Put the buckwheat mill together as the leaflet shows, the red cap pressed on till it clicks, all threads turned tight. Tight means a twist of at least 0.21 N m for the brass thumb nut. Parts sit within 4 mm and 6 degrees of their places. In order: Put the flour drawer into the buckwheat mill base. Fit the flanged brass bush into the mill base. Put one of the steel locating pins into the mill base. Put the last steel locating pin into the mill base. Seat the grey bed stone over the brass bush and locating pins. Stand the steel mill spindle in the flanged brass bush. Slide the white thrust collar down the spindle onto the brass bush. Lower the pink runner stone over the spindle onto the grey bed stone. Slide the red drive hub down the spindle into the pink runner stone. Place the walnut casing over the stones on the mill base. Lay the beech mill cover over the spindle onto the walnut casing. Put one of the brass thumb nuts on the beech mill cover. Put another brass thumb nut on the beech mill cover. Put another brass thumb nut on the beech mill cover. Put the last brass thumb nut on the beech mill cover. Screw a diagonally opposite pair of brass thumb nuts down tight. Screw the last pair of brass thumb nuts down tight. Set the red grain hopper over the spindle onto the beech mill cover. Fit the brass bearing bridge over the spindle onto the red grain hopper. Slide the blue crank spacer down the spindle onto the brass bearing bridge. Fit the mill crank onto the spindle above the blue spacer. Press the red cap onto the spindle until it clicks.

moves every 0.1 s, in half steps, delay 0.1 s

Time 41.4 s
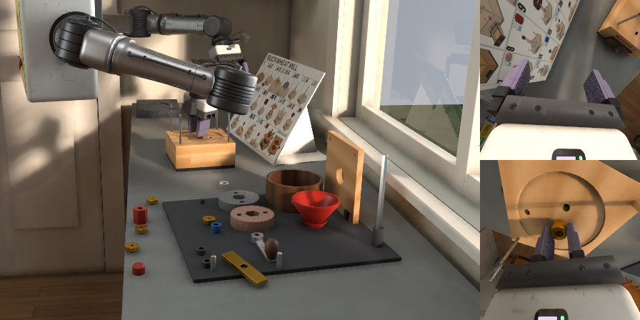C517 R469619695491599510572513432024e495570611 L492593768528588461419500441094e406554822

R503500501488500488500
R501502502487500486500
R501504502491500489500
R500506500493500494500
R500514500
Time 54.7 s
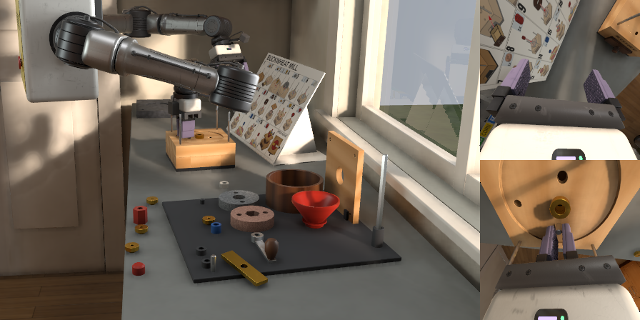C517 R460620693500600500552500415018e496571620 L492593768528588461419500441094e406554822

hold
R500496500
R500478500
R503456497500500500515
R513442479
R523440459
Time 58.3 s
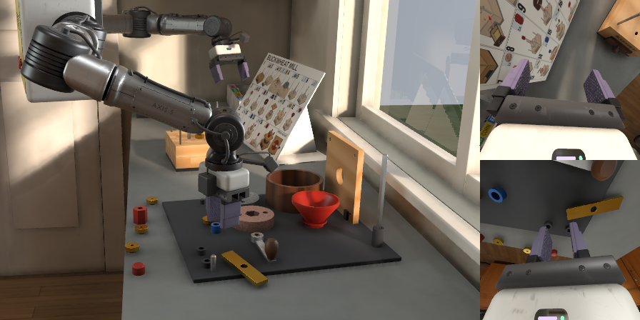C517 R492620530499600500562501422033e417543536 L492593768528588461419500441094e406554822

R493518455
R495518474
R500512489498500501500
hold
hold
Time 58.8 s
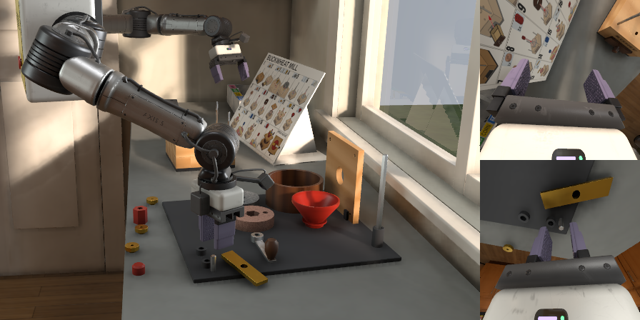C517 R491624521500600500563500422033e418544536 L492593768528588461419500441094e406554822

hold
R500512500
R501524502
R501532502
R500530500
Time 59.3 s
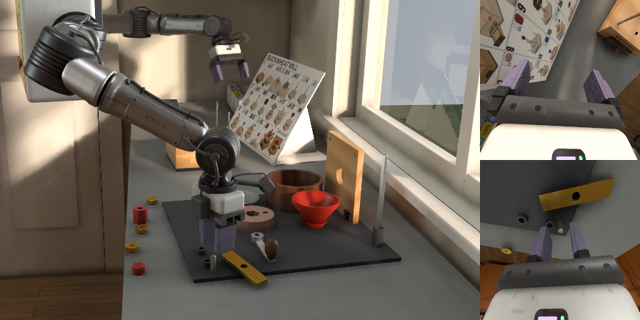C517 R491627522500600500563500422033e420544537 L492593768528588461419500441094e406554822

R500524500
R500518500
R500510500
hold
hold
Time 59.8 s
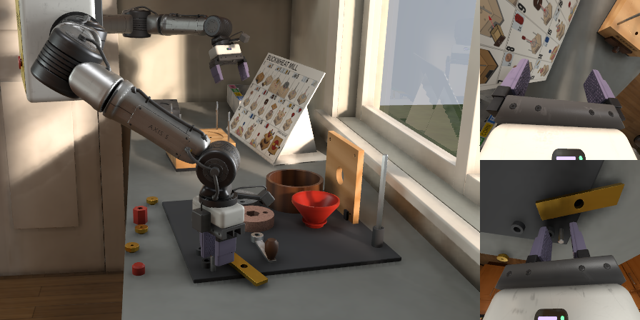C517 R491632521500600500563500422033e422545537 L492593768528588461419500441094e406554822

R500500500500500500467
hold
hold
hold
hold
hold
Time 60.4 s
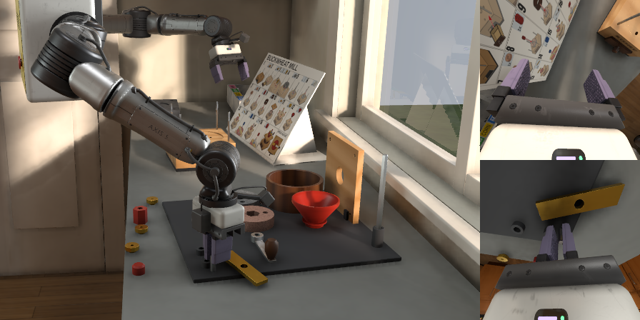C517 R491632522500600500563500422009e422545537 L492593768528588461419500441094e406554822

hold
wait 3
R500482500
R500466504e479498496
R497462528
R497466558
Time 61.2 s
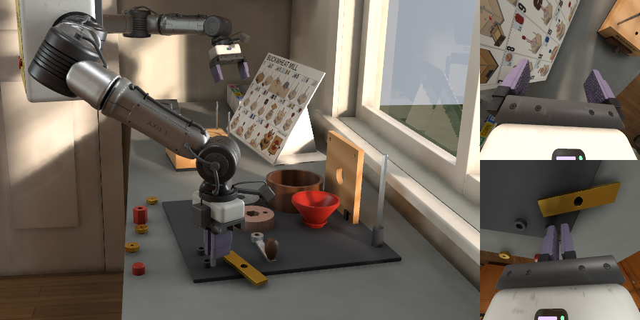C517 R491628522500600500563500422009e418544536 L492593768528588461419500441094e406554822

R494472586500502500500
R494476599
R491478604503502501500
R493480608503502501500e500504500
R493482608
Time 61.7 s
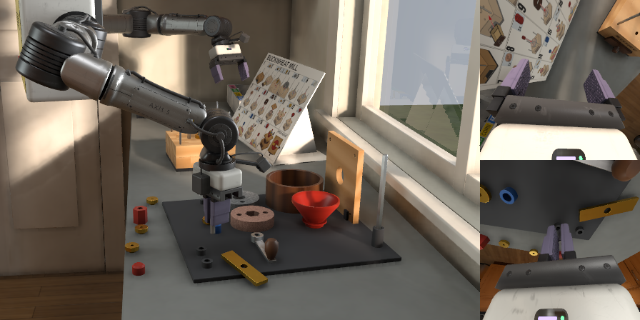C517 R489621546500600500562500421009e415542536 L492593768528588461419500441094e406554822

R493484608500504500500
R493484608
R496484609
R493484608503502501500
R493484608
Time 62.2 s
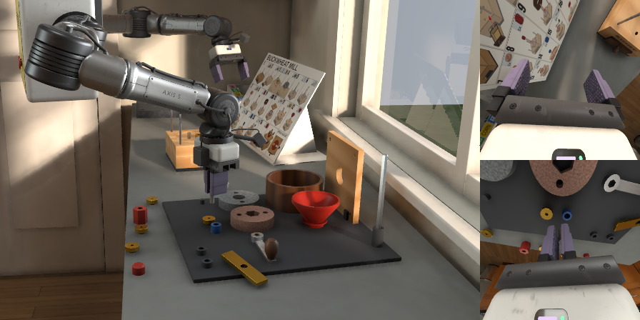C517 R488616575500600499560499420009e422543537 L492593768528588461419500441094e406554822

R492484606500502500500
R493484608500502500500
R495484607500502500500
R492484606501502502500
R492484606
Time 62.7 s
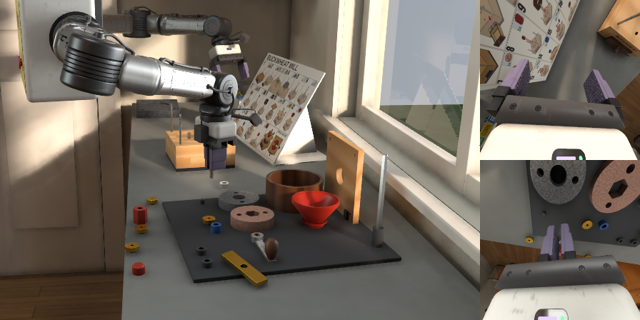C517 R486612600500600499558499419009e435546540 L492593768528588461419500441094e406554822

R493484608500502500500
R493484608
R495482607502502499500e595518561
R494482605503504501500e593508568
R494482605
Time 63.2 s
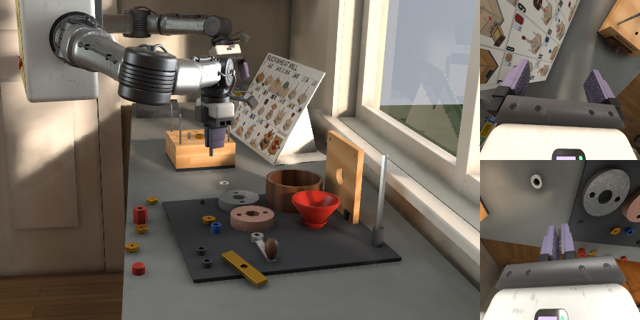C517 R484607632500600500556500417009e463553556 L492593768528588461419500441094e406554822

R492484606500502500500
R493484608500502500500
R493484608
R493484608500502500500
R493486608500502500500
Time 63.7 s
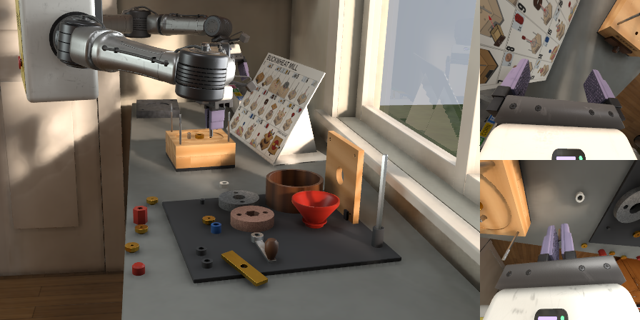C517 R482603660500600500555500416009e486556581 L492593768528588461419500441094e406554822

R491488609e555496614
R492496606500502500500
R494504605
R493518597502502499500
R492532586502502499500
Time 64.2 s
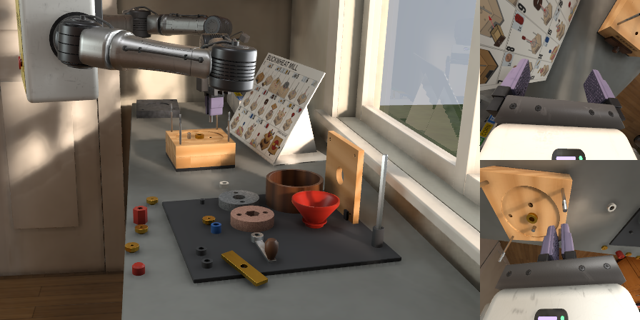C517 R481602688500600499553499415009e497557611 L492593768528588461419500441094e406554822

R494546562
R498550536
R500542515
R500532504
R499518503
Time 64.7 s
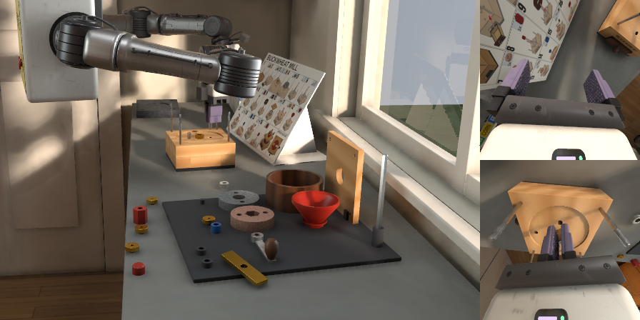C517 R480613700500600500552500415009e497564621 L492593768528588461419500441094e406554822

hold
hold
hold
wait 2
R499506498
R498512496
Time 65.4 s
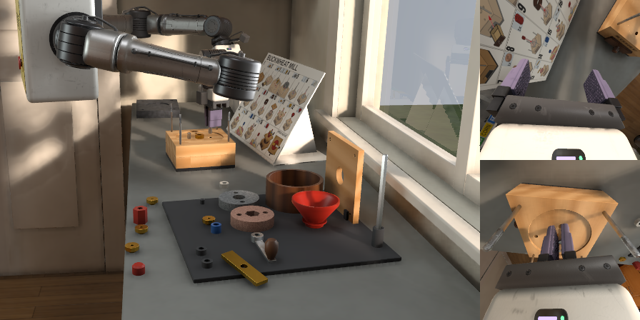C517 R480614701500600500552500415009e497565621 L492593768528588461419500441094e406554822

R499514498
R500512500
R500510500
R500510500
R500512500
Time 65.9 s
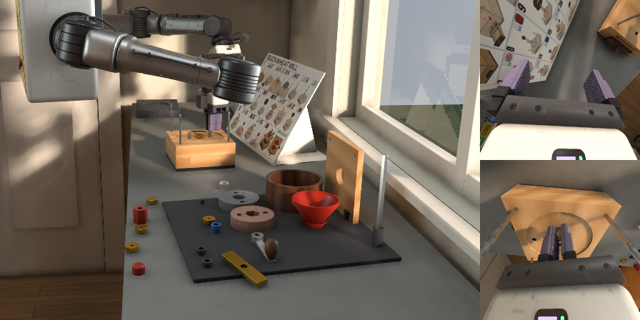C517 R480617700500600500552500415009e497566621 L492593768528588461419500441094e406554822

R499516498
R499514498
R500512500500500500500
hold
hold
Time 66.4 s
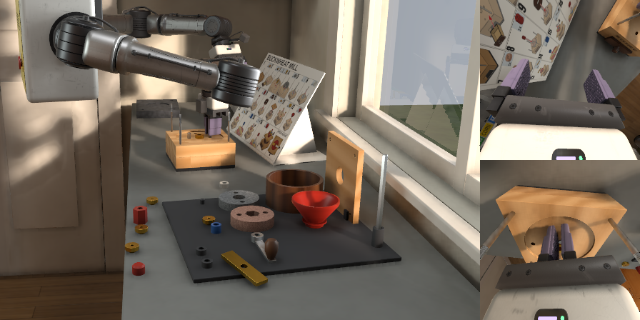C517 R480621700500600500552500415009e497568621 L492593768528588461419500441094e406554822

hold
R500502500500500500510
hold
hold
hold
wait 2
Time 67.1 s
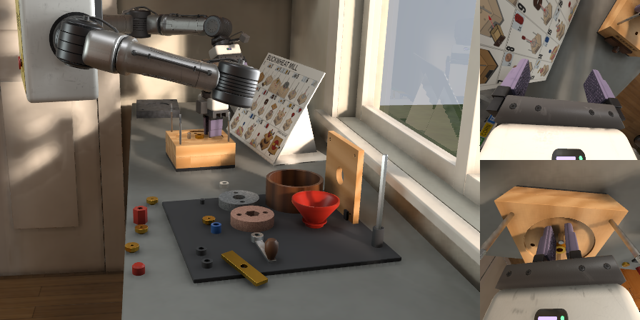C517 R480621700500600500552500415019e497568621 L492593768528588461419500441094e406554822

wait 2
R500478500
R500454500e506468499
R502430499
R501416497500500500540
R500404491500502500540
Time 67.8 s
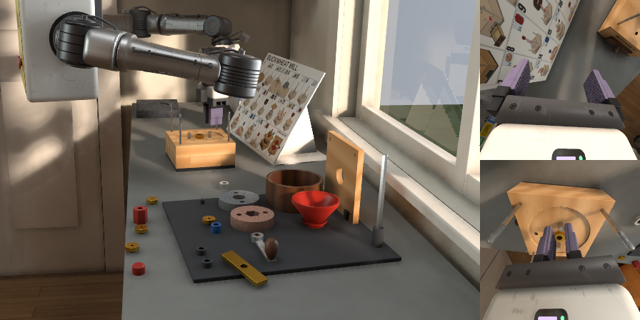C517 R480608700500600500552500415019e498560620 L492593768528588461419500441094e406554822

R502400479500504500540
R506408458500506500540
R507424438500510500540
R509456417498514501540
R510488404499516503540e475486399
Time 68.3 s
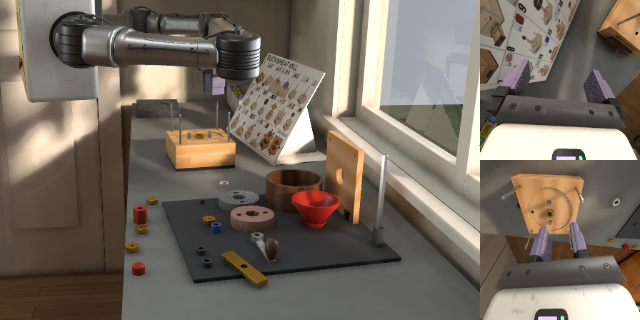C517 R481586687500600500546500411043e497549607 L492593768528588461419500441094e406554822

R510514399501516502540
R508532400500516500540
R508542405498516501535
R509548406498516501500
R511548406500516500500
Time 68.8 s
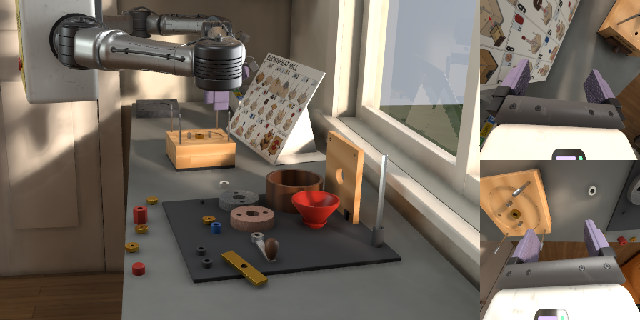C517 R483594662500600500532501405086e485553580 L492592768528588461419500441094e406555822

R510548404500516500500
R509548406500516500500
R509548406498516501500e426498421
R509548406497514499500e425492430
R511548406499514498500
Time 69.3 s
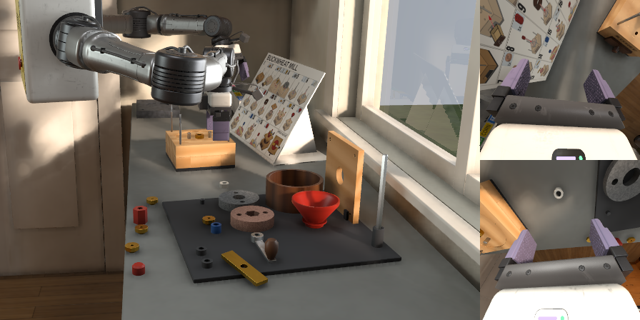C517 R486607636500600500518500402094e465554557 L492592768528588461419500441094e406554822

R511548406500516500500
R509548406500516500500
R508548414500514500500
R509546422500512500500
R507540436500510500500
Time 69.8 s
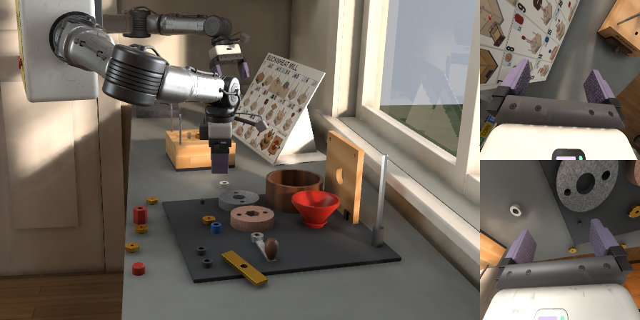C517 R488620613499600501505501400094e448551546 L492593768528588461419500441094e406554822

R506536449499508498500
R504528465499506498500
R502522479498504501500
R500512491
hold
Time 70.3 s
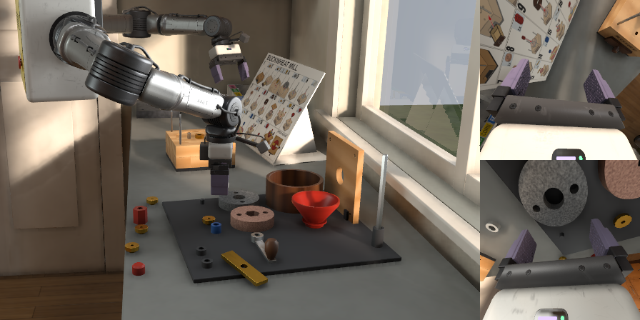C517 R489627604499600500500500400094e444550544 L492593768528588461419500441094e406554822

R500500500
hold
R500504500
R501520502
R503538503
R512542503502500499500
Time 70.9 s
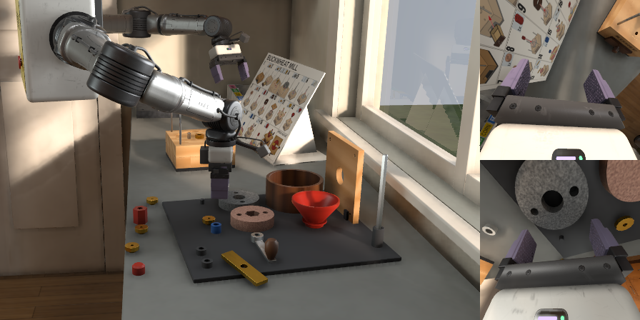C517 R489631605499600500500500400094e445551544 L492593768528588461419500441094e406554822

R521536502
R522522501
R521510502
R513502501
hold
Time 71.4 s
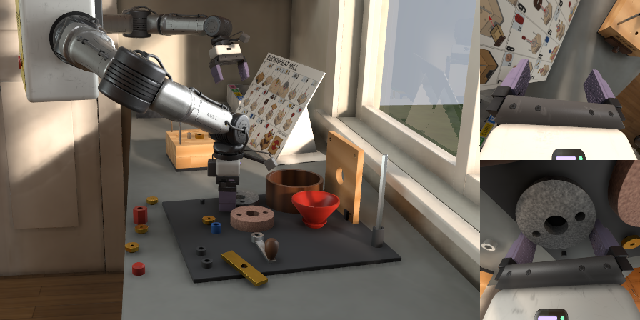C517 R494637605500600500500500400094e449554547 L492593768528588461419500441094e406554822

hold
R502500499500500500490
R502500499500500500490
R502500499499500498490
hold
R502500499500500500500
hold
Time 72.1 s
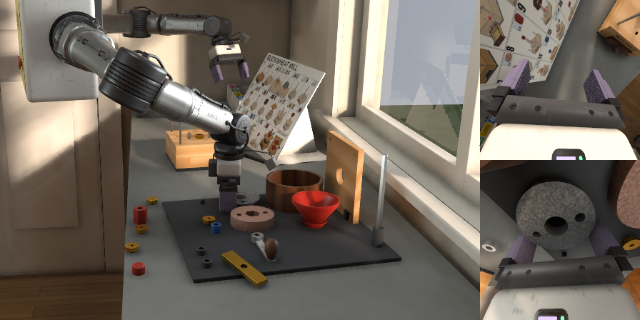C517 R494637605500600500500500400093e449554547 L492593768528588461419500441094e406554822

hold
hold
R500480500
R498460505500498500500
R495446524500488500500
R489442544500476500500
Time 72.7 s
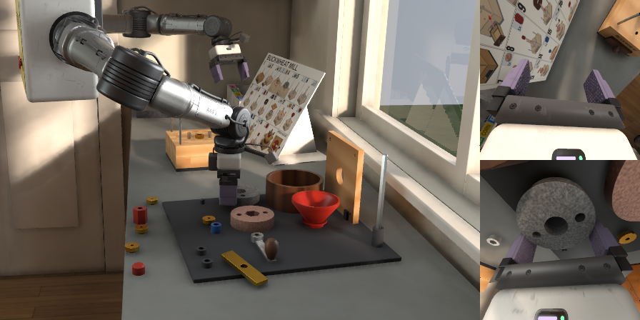C517 R493630607500600500504500400093e448553546 L492593768528588461419500441094e406554822

R485444561500468500500
R482448567500464500500
R481450570500462500500
R482452569502464499500e542498525
R482454569502464499500e544500531
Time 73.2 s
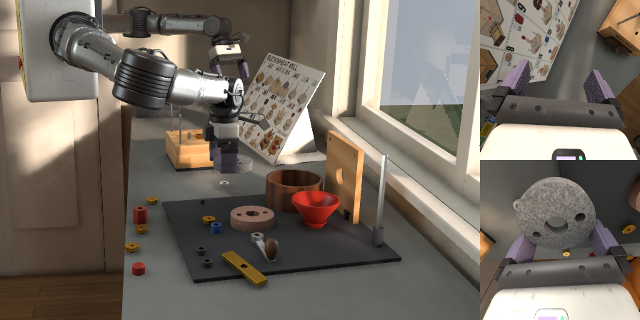C517 R489616624499600500535500406093e456553551 L492593768528588461419500441094e406554822

R482454569500464500500e547504532
R480456568500462500500e551504541
R481454570500462500500
R482454569500464500500
R482454569502464499500
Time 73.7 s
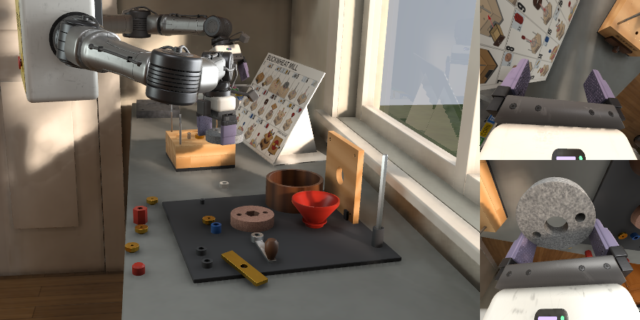C517 R484605642500600500565500424093e470554562 L492593768528588461419500441094e406554822

R481456570502464499500
R480454568500464500500
R480454568500464500500
R482454569500464500500e550480570
R482456569500462500500e548474573
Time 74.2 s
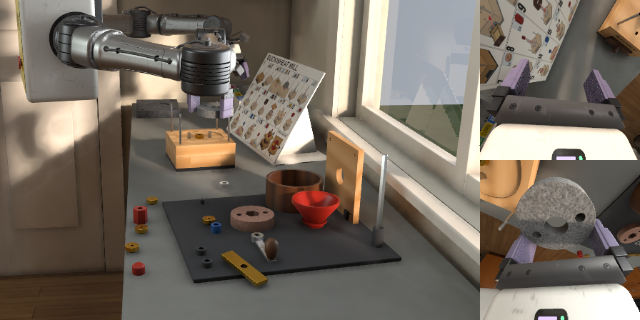C517 R478593661500600500586500449093e485551579 L492593768528588461419500441094e406554822

R482456569502462499500
R481462570502464499500
R481470570500464500500
R482488569500464500500
R483508566503466501500
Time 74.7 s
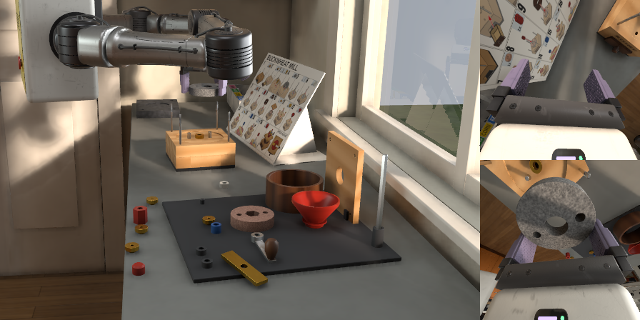C517 R474585679500600499598500482093e495547601 L492593768528588461419500441094e406554822

R484542557503470501500
R486572548500474500500
R490588531500482500500
R495588518502490499500
R498576505502496499500
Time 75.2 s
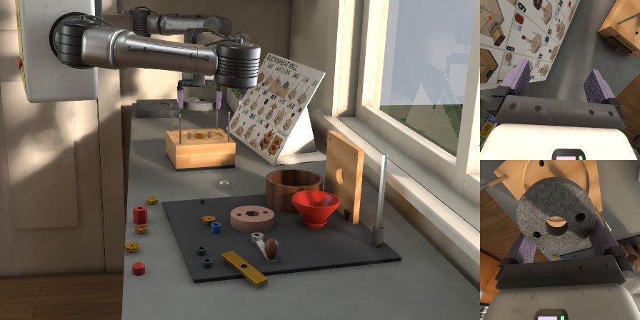C517 R471603690500600500600500502093e497558613 L492593768528588461419500441094e406554822

R500562500
R502546499
R500530500
R500514500e499502498
hold
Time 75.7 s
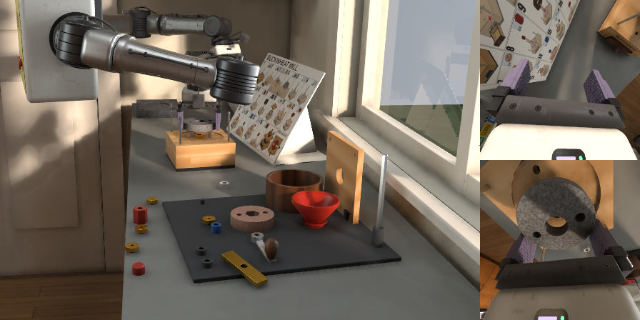C517 R470614690500600500600500502093e496565613 L492593768528588461419500441094e406554822

hold
hold
R498504501
R499508503
R499510503
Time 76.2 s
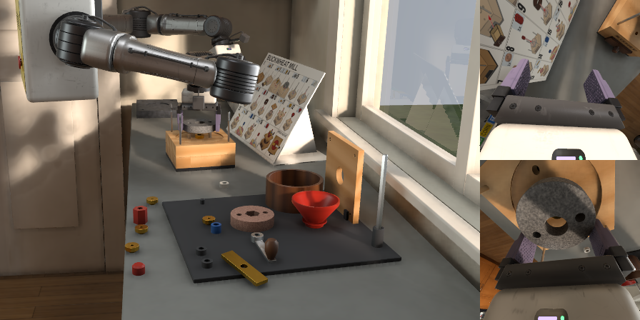C517 R470615690500600500600500502093e496565613 L492593768528588461419500441094e406554822

R500508500502502499500
R500508500
R500508500
R500512500
R500516500
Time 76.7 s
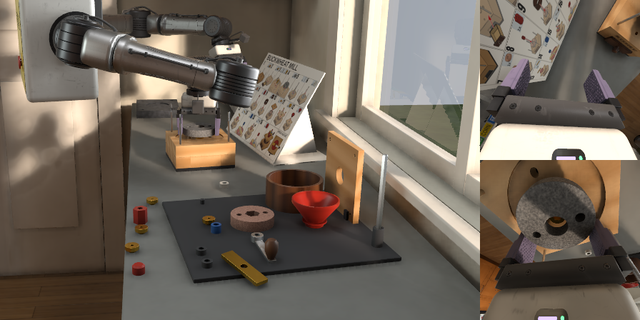C517 R470618691500600500600500501093e496567613 L492593768528588461419500441094e406554822

R502516499
R500512500
R500506500
hold
hold
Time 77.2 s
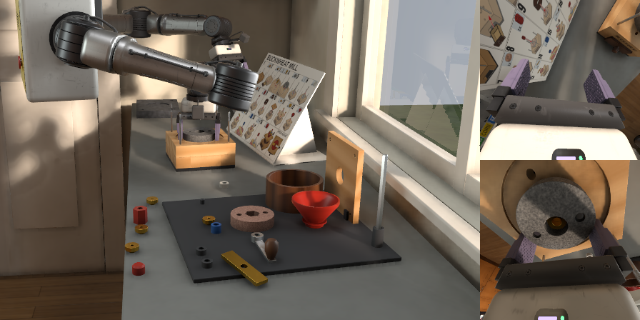C517 R470621690500600500600500501093e495569613 L492593768528588461419500441094e406554822

R500500500500500500510
hold
L492496501500498500500
L477488503500496500500
R501494497 L456486509500490500500
R501480488 L431492513499484498500
R500458485 L415502516499480498500
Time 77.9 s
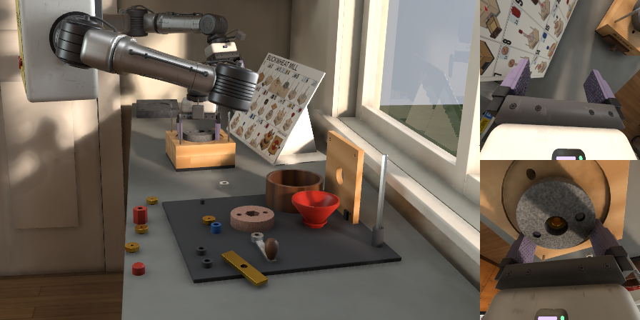C517 R470620690500600500600500501094e495567611 L486591769530588463422500437094e397553826

R499434487 L409510516497478499500
R501418493 L411512515498478501500
R501416497 L419514514498480501500
R499424498 L431516513500484500500
R500436500e505456502 L443518510500486500500
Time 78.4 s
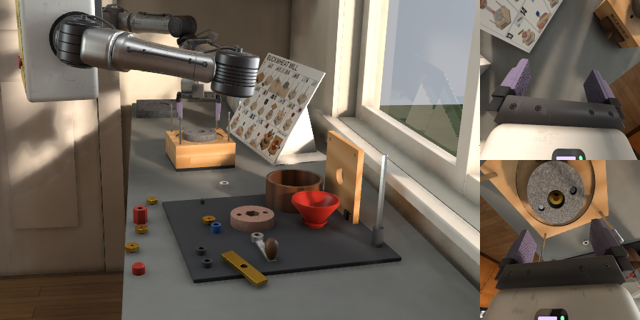C517 R470602688500600500600500501094e497557610 L463593773538587468436500423094e375553832

R500450500 L458518508500490500500
R500464500 L474518505
R500478500 L488514503500498500500
L496508500
hold
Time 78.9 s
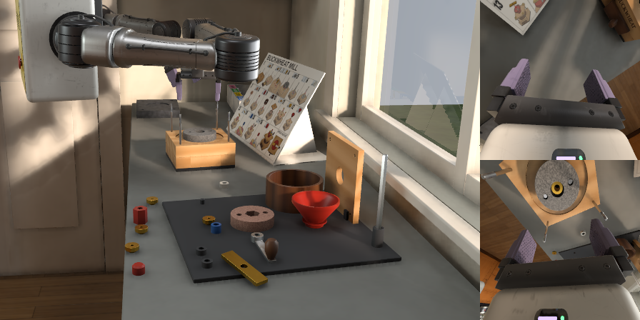C517 R470591687500600500600500501094e497551610 L455597775541587471441500419094e368554832

hold
hold
hold
L503500501
hold
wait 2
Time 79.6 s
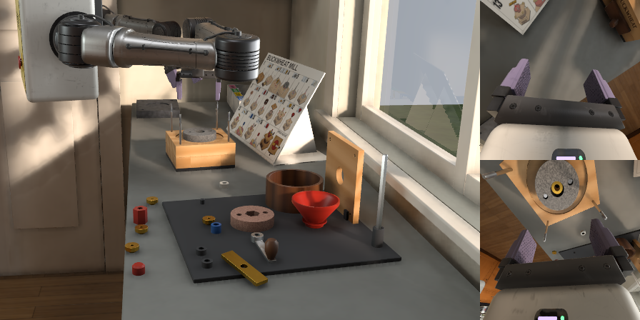C517 R470591687500600500600500501094e497551610 L455598775540587471441500419094e368554832

B505499500
B517497500
B532494500
B541491501
R510496502 B540491501
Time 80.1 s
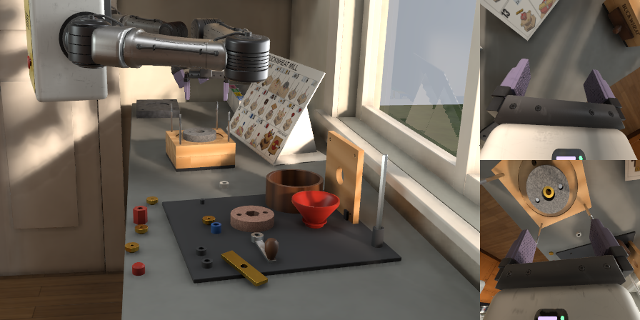C517 R481591690500600500600500502094e509551612 L466597777541587471441501419094e379554834

B528494500
hold
hold
hold
hold
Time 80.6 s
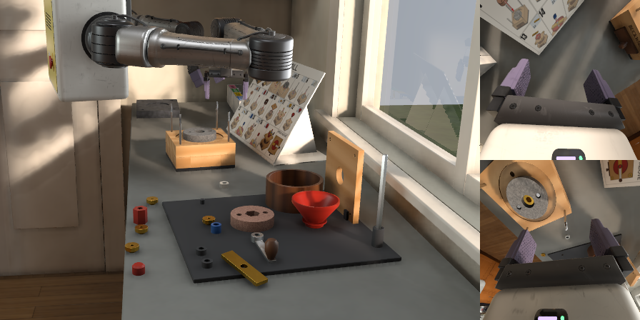C517 R488592691500600500600500502094e516551613 L473598778540587471441500419094e386554835

hold
hold
hold
hold
hold
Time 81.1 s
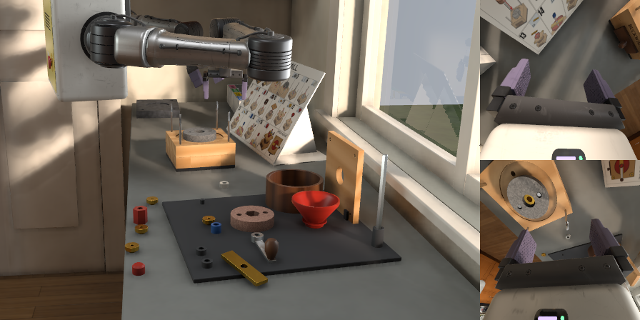C517 R488591691500600500600500502094e516551613 L473598778540587471441500419094e386554835

R511490484500500500460
R521482464500502500460
R536480438500504500460
R547482423500504500460
R553486411500504500460
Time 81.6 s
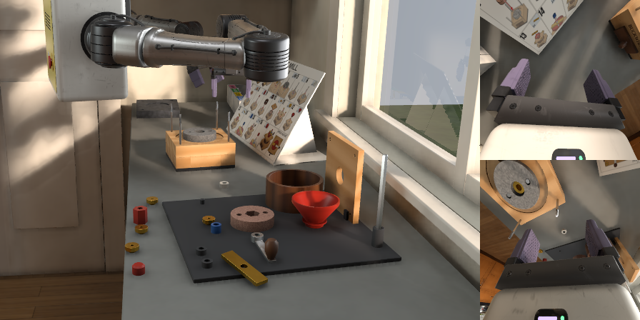C517 R496588679500600500600500499072e511549599 L474598778540587471441500419094e386554835

R555492408500506500462
R557494407500506500500
R557494407497506499500
R555494408497506499500
R555494408500506500500
